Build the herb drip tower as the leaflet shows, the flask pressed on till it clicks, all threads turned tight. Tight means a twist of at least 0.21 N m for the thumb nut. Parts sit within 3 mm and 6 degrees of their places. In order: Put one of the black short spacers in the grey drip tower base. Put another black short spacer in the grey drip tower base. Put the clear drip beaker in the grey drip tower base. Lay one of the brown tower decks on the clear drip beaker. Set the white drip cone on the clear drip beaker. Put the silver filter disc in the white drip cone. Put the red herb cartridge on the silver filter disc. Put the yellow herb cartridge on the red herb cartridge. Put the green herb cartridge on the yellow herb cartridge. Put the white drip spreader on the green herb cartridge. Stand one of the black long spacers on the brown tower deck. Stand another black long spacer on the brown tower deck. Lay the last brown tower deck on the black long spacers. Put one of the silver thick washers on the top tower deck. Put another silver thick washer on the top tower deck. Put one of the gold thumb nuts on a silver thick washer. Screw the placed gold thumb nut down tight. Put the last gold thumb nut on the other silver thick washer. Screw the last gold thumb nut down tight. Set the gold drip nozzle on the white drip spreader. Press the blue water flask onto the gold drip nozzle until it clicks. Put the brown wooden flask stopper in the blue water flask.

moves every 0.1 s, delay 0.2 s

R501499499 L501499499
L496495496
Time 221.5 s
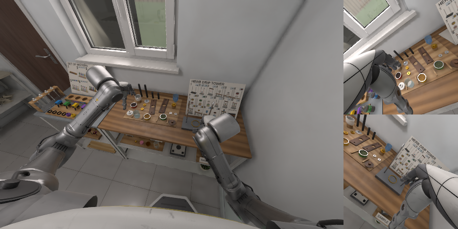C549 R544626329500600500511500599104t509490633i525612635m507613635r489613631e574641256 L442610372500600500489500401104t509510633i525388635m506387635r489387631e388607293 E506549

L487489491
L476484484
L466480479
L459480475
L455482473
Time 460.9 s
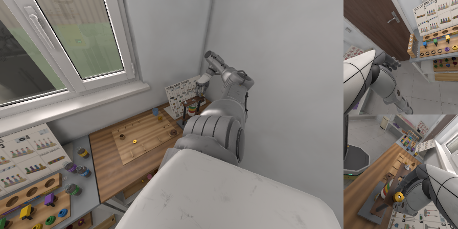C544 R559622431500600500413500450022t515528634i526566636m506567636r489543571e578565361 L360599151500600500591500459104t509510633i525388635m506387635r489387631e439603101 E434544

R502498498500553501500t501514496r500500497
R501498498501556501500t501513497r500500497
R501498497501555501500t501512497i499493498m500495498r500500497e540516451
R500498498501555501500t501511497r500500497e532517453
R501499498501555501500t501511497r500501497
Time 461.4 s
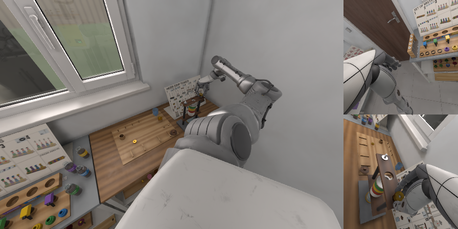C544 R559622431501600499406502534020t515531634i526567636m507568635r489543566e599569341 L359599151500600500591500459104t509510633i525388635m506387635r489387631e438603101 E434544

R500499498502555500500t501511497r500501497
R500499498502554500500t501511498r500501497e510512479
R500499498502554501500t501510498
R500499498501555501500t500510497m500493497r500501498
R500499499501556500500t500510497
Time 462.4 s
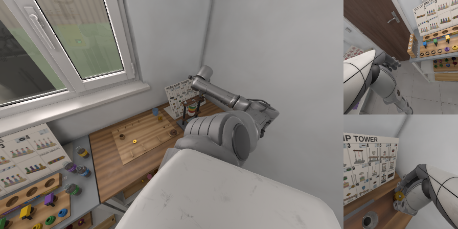C544 R559622431499600500564501576020t515532634i527566636m507568635r489547560e594587339 L360598151500600500591500459104t509510633i525388635m506387635r489387631e438603101 E434544

hold
hold
Rt501509498i498494498m499494498
R501498498500501500500t500507499i499496499m499495499
R501498498500503500500t500502500i500499500m500499500
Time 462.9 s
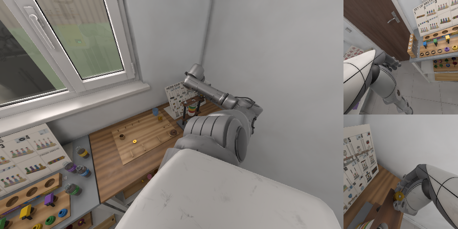C544 R559622431500600500583500556020t515531634i526566636m507568635r489547560e588588344 L360598151500600500591500459104t509510633i525388635m506387635r489387631e438603101 E434544

Rt500500499i501500500m501500500
R500498498500498500500t500499500i500501500m501501500
R501499498500489500500m500501499
R501499499500472500500t500499500i499501500
R501499499500457501500t500497499i500503499m500503499
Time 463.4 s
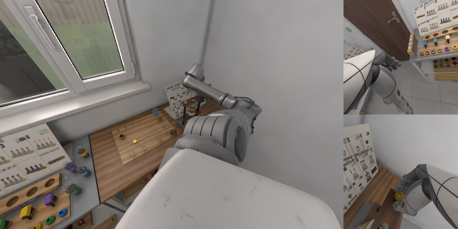C544 R559622431500600500578500563024t515530634i527569636m508570635r489547560e589588343 L360599151500600500591500459104t509510633i525388635m506387635r489387631e439603101 E434544

R501498498500449501500t499497499i500504499m500503500e533484468
R501498498500446501500t500498500i500502500
R501498499501446501500t500500501e524484474
R501499499501447501500i499502500r500498505e515494480
R501499500501447501500e506501490
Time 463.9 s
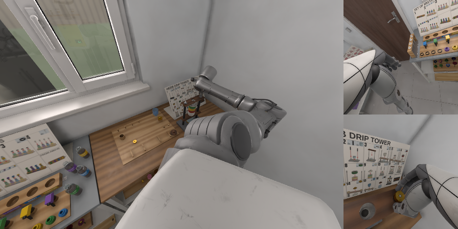C544 R559622431501600499508501600029t515527634i527572636m507573635r489547560e603581331 L360599151500600500591500459104t509510633i525388635m506387635r489387631e438603101 E434544

R501499500501446502500r500499506e501497501
R501498500500447502500r500499506
R501497500500447501500
R500497500500447501500r500499503e481490532
R499498500500446502500
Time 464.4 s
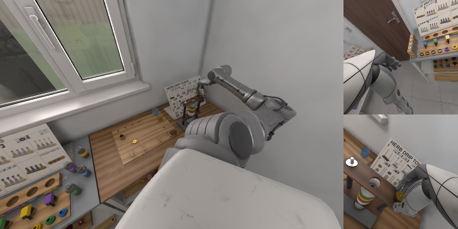C544 R559622430502600500419501558030t515527634i526574636m507573635r489544570e603576333 L359599151500600500591500459104t509510633i525388635m506387635r489387631e438603101 E434544

R499498500500446501500m499500500
R499498500499446500500t501503500i500497500m499498500r500500501e461478548
R499498500499446500500t501506500i500494500m500496500
R499497500499450500500m500496500
R500497499499465500500t500501500i500494500m500496500e462485532
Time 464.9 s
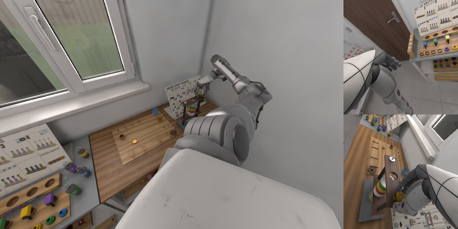C544 R559623430500600501403500477025t515530635i526571636m507571635r489544571e586570354 L360599151500600500591500459104t509510633i525388635m506387635r489387631e438603101 E434544

R500496499499482499500t500500499i500494500m500495500
R501496498500495499500i500499499m500498500e495490506
R501497498500506499500t501508499i499498499m500499499e507492497
R501499498500526500500t501513497i499496498m500498498r500500497
R501499498500544500500t502515497i499494499m500495498
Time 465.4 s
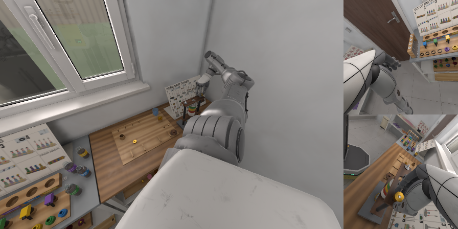C544 R559622431501600500412501453021t515530635i526567635m507568635r489544571e578564361 L360599151500600500591500459104t509510633i525388635m506387635r489387631e439603101 E434544

R501498498500553501500t501514496r500500497e551512453
R501498498501555501500t501513497i499494498r500500497
R501499498501555501500t501513497r500500497e539517452
R500499497501555501500t501512497r500500497e529529454
R500499498501555501500e518537460
